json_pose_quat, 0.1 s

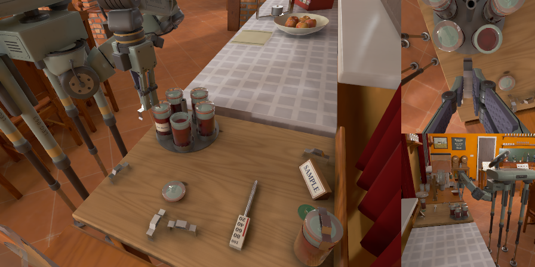R 538 -60 192, 1 -1 -100, 97 -26 1, 13. Base. Camera 888 -457 504, -34 67 -66, 91 40 -7
{"arm": {"position": [0.538, -0.060, 0.192], "rotation": [0.008, 0.793, 0.609, 0.001], "gripper": 0.013}, "base": [0.000, 0.000, 0.000]}

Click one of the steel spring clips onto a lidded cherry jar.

{"arm": {"position": [0.527, -0.012, 0.185], "rotation": [0.001, 0.790, 0.613, 0.002], "gripper": 0.000}}
